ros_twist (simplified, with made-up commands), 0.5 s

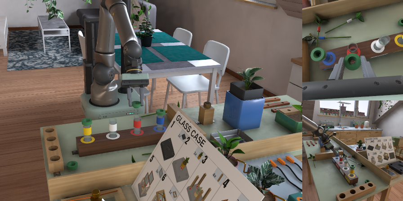R 501 25 157, 57 -10 -82, -17 -99 1, 37. Camera 1649 -369 711, -85 34 -41, 35 93 4

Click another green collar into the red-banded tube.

twist: {linear: {x: 0.079, y: -0.015, z: -0.017}, angular: {x: 0.00, y: 0.00, z: 0.00}}
gripper: {position: 0.027}
